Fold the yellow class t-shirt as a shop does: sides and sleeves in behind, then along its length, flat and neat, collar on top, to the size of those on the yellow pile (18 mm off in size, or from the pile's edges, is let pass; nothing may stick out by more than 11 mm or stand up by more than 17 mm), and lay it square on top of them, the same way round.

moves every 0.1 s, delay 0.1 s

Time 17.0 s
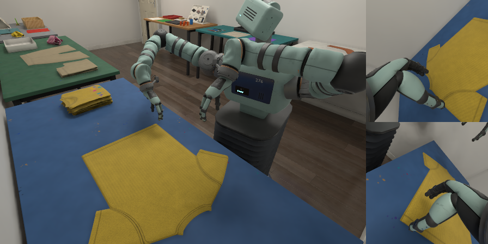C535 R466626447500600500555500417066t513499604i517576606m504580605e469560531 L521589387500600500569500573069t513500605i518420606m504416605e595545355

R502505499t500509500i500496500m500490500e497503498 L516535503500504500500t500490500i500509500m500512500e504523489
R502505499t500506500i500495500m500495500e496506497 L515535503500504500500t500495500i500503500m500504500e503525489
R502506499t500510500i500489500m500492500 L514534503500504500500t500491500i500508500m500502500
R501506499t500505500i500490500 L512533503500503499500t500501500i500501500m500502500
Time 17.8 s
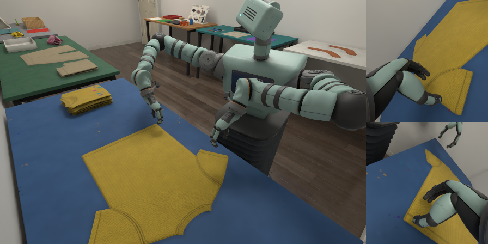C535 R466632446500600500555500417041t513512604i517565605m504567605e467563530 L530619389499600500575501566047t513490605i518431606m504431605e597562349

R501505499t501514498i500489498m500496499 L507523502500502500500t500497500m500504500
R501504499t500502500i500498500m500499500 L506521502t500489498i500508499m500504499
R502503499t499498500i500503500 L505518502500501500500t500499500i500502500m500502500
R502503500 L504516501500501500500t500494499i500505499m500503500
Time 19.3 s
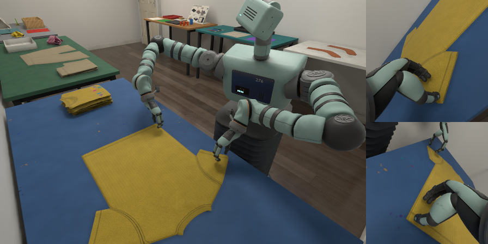C535 R466637445500600500555500417035t513515604i517563605m504564605e466566529 L534637390500600500578500563036t513485604i518437605m504436605e597576347

hold
hold
R502500500 L501501500
R502503499 L501504499
R502506499 L501505498
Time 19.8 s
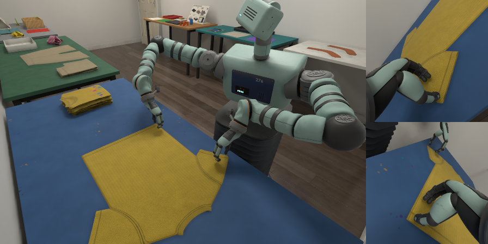C535 R466638445500600500555500417035t513515604i517563605m504564605e466567528 L534638390500600500578500563036t513485604i518437605m504436605e598577347

R502506499 L500506498
R502504499 L501505498
R502502500 L501503499
R502501500 L501501500
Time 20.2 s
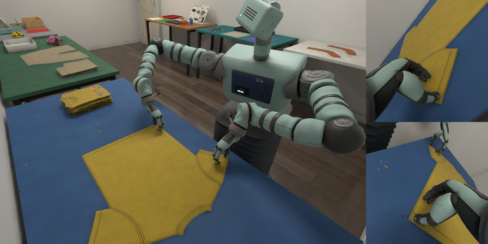C535 R466641444500600500555500417035t513515604i517563605m504563605e465568528 L534641389500600500578500563036t513485604i518437605m504436605e598579347

R502501500 L501501501
R501501501 L501501500
R501501501 L501501500
hold
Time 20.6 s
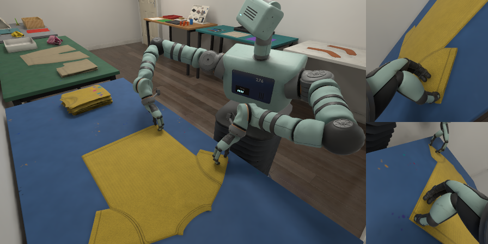C535 R466641444500600500555500417035t512515604i517563605m504563605e465568528 L534641389500600499578500563036t513485604i518437605m504436605e598580347

hold
Rt501500501 Lt500500501
Rm500501501
Ri501501501 Li500499501
hold
Ri501501500 Lt500501500m499500501
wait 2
L502501500
Rt501499500 Li501498500
Rt501501500i500498500m500499500 L501501500t500499500i501500499m500502500
R502501499 L500501499i501501499
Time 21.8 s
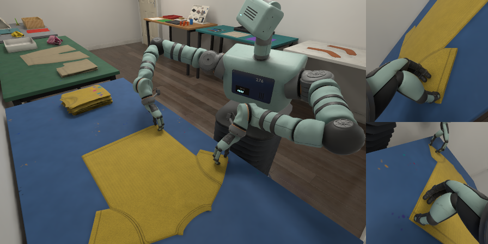C535 R466641444500600500555500417035t512515605i518564605m504563605e465568528 L534641389500600499578500563036t513485605i518437606m503437606e598580347

Rt500502500i499500500 Lt500496499i500503499
R502501499t501511498i499495499m500497499 L500501499t501488498i499508499m501504499
R502501499t502522494i499488497m500494498 L500501499t502478494i499514497m501507498
R503501498t503531489i499481495m500490497 L500500499t503471490i499519495m501510497
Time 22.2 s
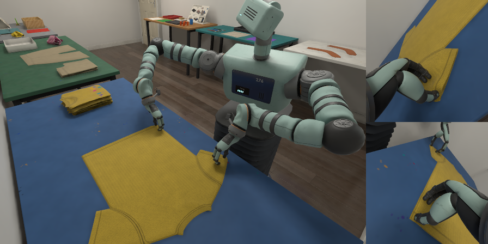C535 R467641444500600500555500417023t513523603i517559604m504560604e465569527 L534641388500600500578500563021t514475603i518444604m504441604e598580347

Rt503526490i500483495m500490498 L500500499t502476490i499517494m500510497
R502499499t502515494m500492499 L500500499t501487495i500510497
R502499499t501510496i500490497m500494499 L500500500t501491497i500509498m500504500
R502500499t500507498i500492498m500496500 L500500500t500494499i500507499m500501501
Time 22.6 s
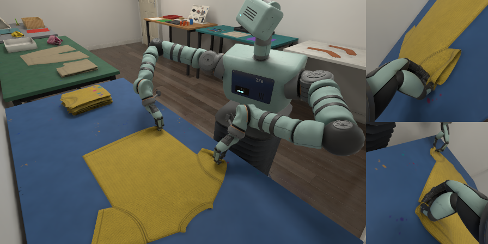C535 R467642443500600500555500417000t515538599i518550603m504552603e464569527 L533642388500600500578500563000t514463600i517451603m504450602e598580347

R502501499t500506498 L500500499m500501501
R502502499t500505499i500493498 L499501498t500497500i500506499m500501501
R502502499t500505499i499494499m500498500 Lt500498500i500505499
R502502499t500504499i499495499 L500501499t500499500i500503499m500500501
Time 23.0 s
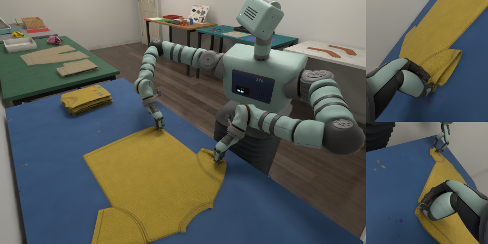C535 R468642442500600500555500417000t514537601i518549603m504549603e464570526 L532642388500600499578500563000t514465602i517453604m504451603e598580347

R502502498t501512495i499490497m500496499 L499502499t500492497i500507498m500502500
R503502498t502517492i499488495m500495498 L498501498t501490496i500508497m500503499
R502502498t502519491i500486494m500494498 L499501498t502482492i499513495m500505498
R502502498t502519490 Lt502479490i499515494m500505498
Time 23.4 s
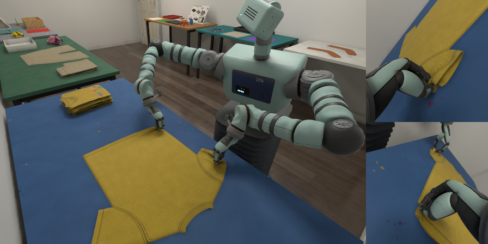C535 R468642442500600500555500417000t514537601i517548604m503548603e464570526 L532642387500600500578500562000t514465602i517453604m504454603e598580347

Rt503520490i500485494m501494498 L500501499t502479489i499516493m500505498
Lt503478488i500517492
Ri497485494m501494498 Lm500505498
R501502500t501521489i497484493
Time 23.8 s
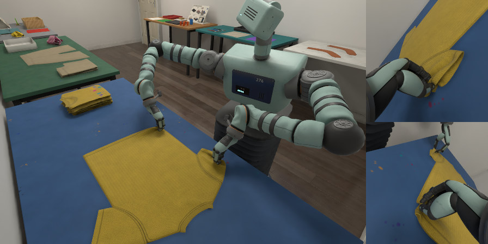C535 R468642441500600500555500417000t515537602i520548604m504547603e464570526 L531642387500600500578501562000t513464602i516453604m504456602e598580347

Rm500493497 Li500518492
R501501500 L501501499t504478489
R501501501t502521489i493488494
Ri493489495m500493497 Lt503477488
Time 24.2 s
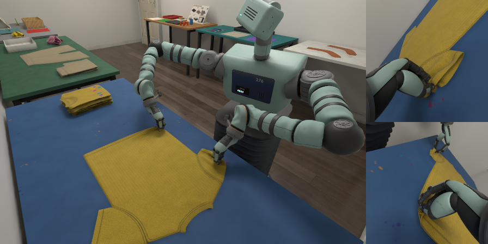C535 R469642441500600500556500417000t514539601i523545603m504546603e464571526 L531642387500600500578500562000t513464602i517453604m503456602e598580347

Ri494487494 L501501500t503476488i499518491m501505498
R500502500i497485493 Li499519491
hold
hold
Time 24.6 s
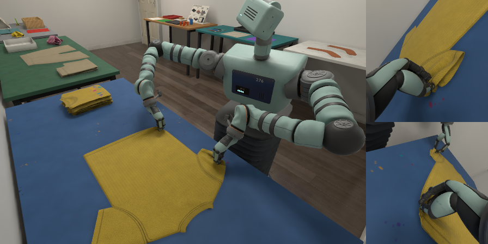C535 R469642441500600500556500417000t513539601i521546604m504546603e464571526 L532641387500600499578501563000t514464603i519453605m504456603e598580347

Lt503476487m500506497
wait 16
R500496500501500499500 L500493500501500500500
R500491500502500498500 L499486499501500499500
R499488499502501497500i497485493 L498482499
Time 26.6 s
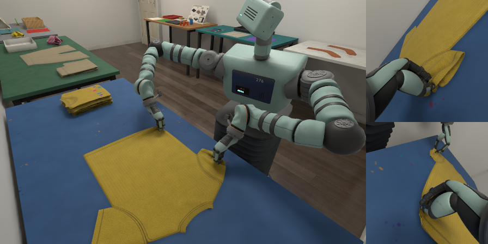C535 R468641441501600501556500417000t513539601i520546604m504546603e464570526 L531640386500600500578500563000t514464603i519453605m504456603e598578347

R499488499502500497500t504520489 L498481498501500499500
R499489498502500498500 L498482497
R498489497502500498500i501484492m501491496 L496482495
R497490497502500498500 L494484494501500499500
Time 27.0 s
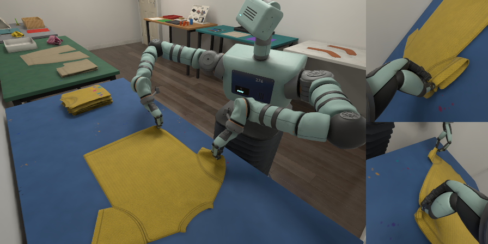C535 R467636441505600504555500417000t511539601i515546604m503547604e463570525 L530632385501600501578498563000t514464603i519453605m504456603e599572347

R496490496502500497500 L493484494
R496491496502500497500 L492485493
R495491495502500498500 L491485492500500499500
R495491495502500498500 L490486491
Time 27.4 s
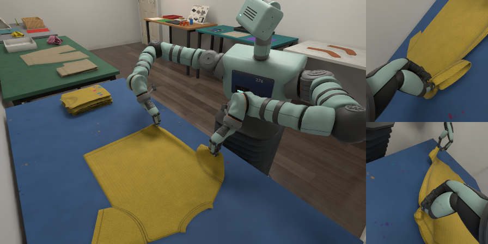C535 R465633439510599507555501417000t511539601i515546604m504547604e462571522 L526626382503600502578496563000t514464603i519453605m504456603e599568347

R494492495502500498500 L489487490501500500500
R493492494502500498500 L489488489501500500500
R493492494502500498500 L488488489
R493493493502500498500 L487490489500500499500
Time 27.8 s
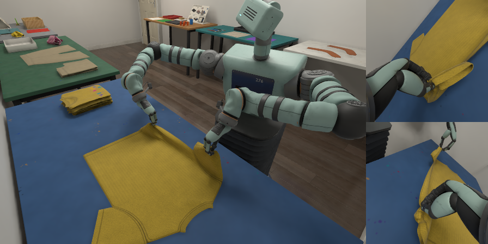C535 R462630436513599510555501417000t511539601i515546604m504547604e460573518 L520620378504600503578495563000t514464603i519453605m504456603e598566348

R493494493502500498500 L487491489
R493495493502500497500 L486491488501500500500
R492495493502500497500 L486492487501500500500
R492495493502500498500 L486494487
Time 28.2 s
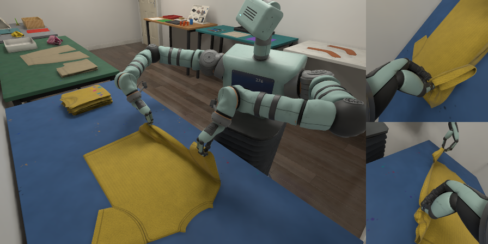C535 R458628433517598513555501417000t511539601i515546604m504547604e459575513 L513617372505600505578493563000t514464603i519453605m504456603e595566349

R492496493502500498500 L485495487500500499500
R492497493502500498500 L485497487
R492497493502500498500 L486498488501500500500
L492498493
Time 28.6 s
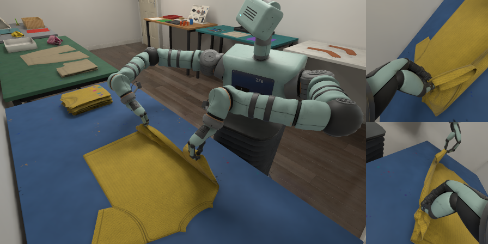C535 R454626430521596516556502417000t511539601i515546604m504547604e457577507 L506616367507600505578491562000t514464603i519453605m504456603e591567350

hold
hold
hold
R501499500 L502499500
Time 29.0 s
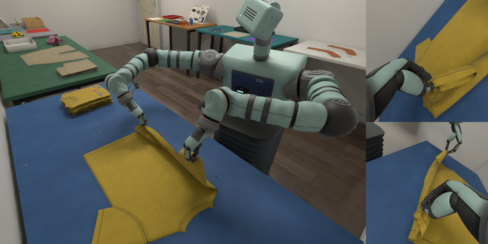C535 R453626430521596517556502417000t511539601i515546604m504547604e457577507 L505615366507600506578491562000t514464603i519453605m504456603e591567350

hold
hold
L502499500
hold
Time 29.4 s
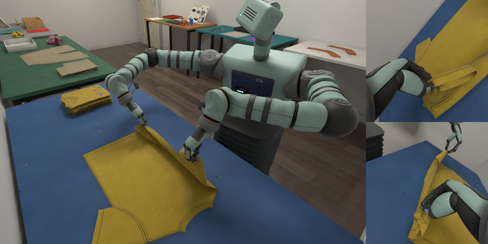C535 R453627429521596517556502417000t511539601i515546604m504547604e457577507 L505615365507600506578491562000t514464603i519453605m504456603e591567350

hold
R497498497501500499500 L495499495
R493499494502500498500 L488500489500500499500
R493500493502500497500 L486502487
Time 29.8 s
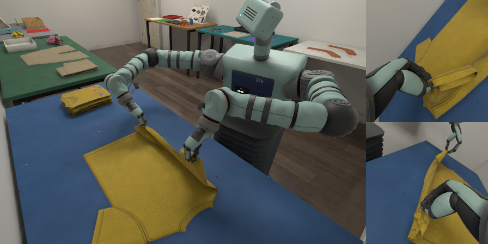C535 R452626429522596518556502417000t511539601i515546604m504547604e457578504 L503616364507600506578491562000t514464603i519453605m504456603e589568351

R493500493502500498500 L486502488501500499500
R493500494502500498500 L487502489
R494500494502500498500 L488504489
R494501494502500498500 L488505489500500500500
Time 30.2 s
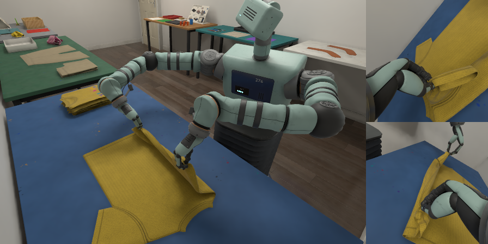C535 R448627425526594521556503417000t511539601i515546604m504547604e456580497 L496617358509599507577488562000t514464603i519453605m504456603e584571354

R493503494502500498500 L489505490
R494503494501500498500 L489506491500500500500
R495503495502500498500 L490508491501501500500
R495504496502500498500 L491509491
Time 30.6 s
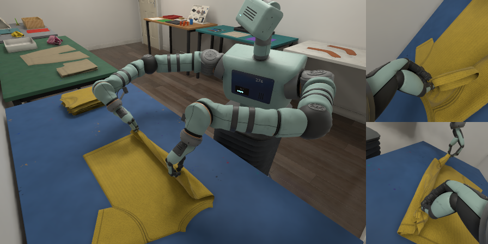C535 R444629423530593523556503417000t511539601i515546604m504547604e456581490 L490621354510599508577487562000t514464603i519453605m504456603e579574356

R496504496502500499500 L492509492500500499500
R497505496502500499500 L492510493
R497505497502500498500 L493511494500500500500
R497505497502500498500 L494511495500500500500
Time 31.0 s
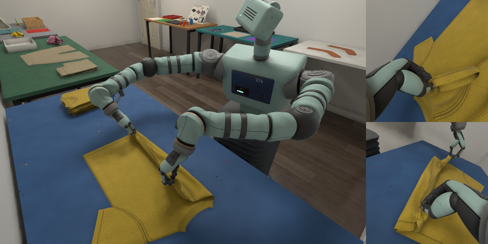C535 R442632421533591526556504417000t511539601i515546604m504547604e457583484 L486626350511599509577485562000t514464603i519453605m504456603e574578360

R498505497502500498500 L495511495
R499506498502500498500 L497512496501500500500
R500506499501500498500 L498512497501500499500
R501502499501500499500 L499506499
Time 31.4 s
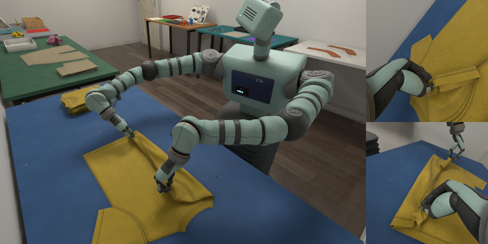C535 R440635420536589529556504417000t511539601i515546604m504547604e458585478 L483632348512599510577484561000t514464603i519453605m504456603e571582363

L501501500
hold
hold
L502498501
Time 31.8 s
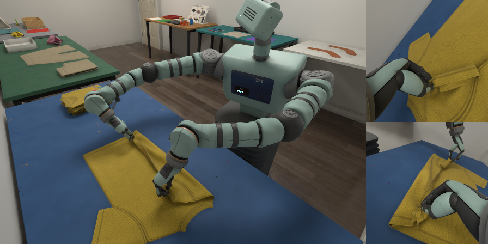C535 R440636419537588529556504417000t511539601i515546604m504547604e458585477 L483633348513599510577484561000t514464603i519453605m504456603e570582363

R502499501
L502497502
hold
hold
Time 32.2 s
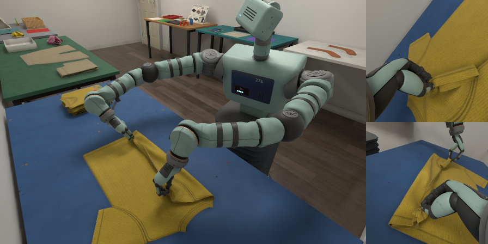C535 R440636419537588529556504417000t511539601i515546604m504547604e458585477 L483633348513599510577484561000t514464603i519453605m504456603e571582363

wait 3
R504497502501500499500 L502499501
R505497503502500497500 L502500501
R506497504502500496500 L502500501
R506497504503500496500 L502501500501500499500
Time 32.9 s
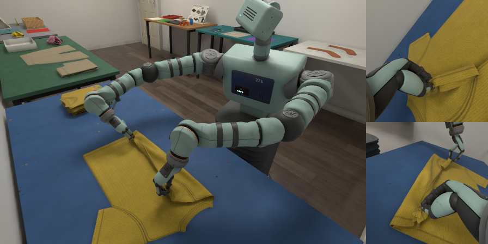C535 R441635420539587531556504417000t511539601i515546604m504547604e458586476 L483634348513599510577484561000t514464603i519453605m504456603e570582363

R507497505504500496500 L502502501
R508498505504500496500 L502502501
R508499505504500495500 L502502501501500499500
R508499505504500494500 L502502501
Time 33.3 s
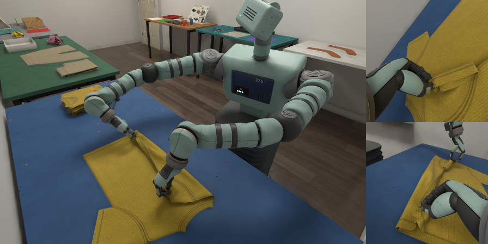C535 R443635422545582536556505418000t511539601i515546604m504547604e459586475 L483635348514598511577482561000t514464603i519453605m504456603e569583364

R507500506505500494500 L502502501
R507501506505500495500i501484492 L502502500
R508501505504500495500 L503501500501500499500
R507501504503500496500 L503500501
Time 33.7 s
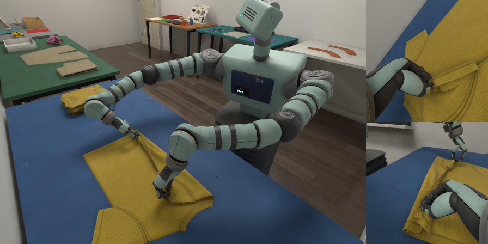C535 R445636424552575541557506418000t512539602i517546604m504547605e459588473 L483637348515598512577481561000t514464603i519453605m504456603e569584365

R506501504503500497500t504521488 L502500502
R506501504503500497500 L502501501
hold
hold
